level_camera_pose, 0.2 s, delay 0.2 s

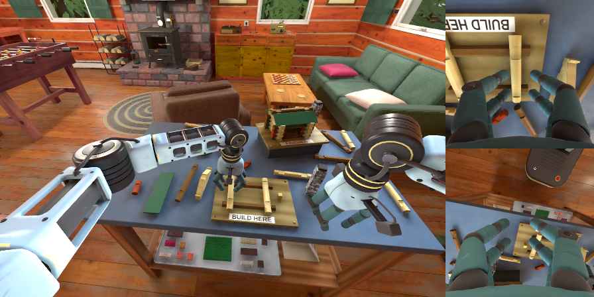R 249 386 208, 1 100 1, -99 1 -11, 32, tips 19 -24 131, 19 24 131, -19 24 131, -19 -24 131. L 22 509 399, -2 100 0, -99 -2 10, 31, tips 19 24 131, 19 -24 131, -19 -24 131, -19 24 131. Base. Head 13 40. Camera 575, 0 65 76, 100 0 0
R562596302501600501401501489032t500500500i500500500m500500500r500500500 L506627350498600500401498510031t500500500i500500500m500500500r500500500 B500500500 E500500

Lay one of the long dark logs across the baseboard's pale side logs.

Rr500499500 L484623355499600500402499517032t500501500
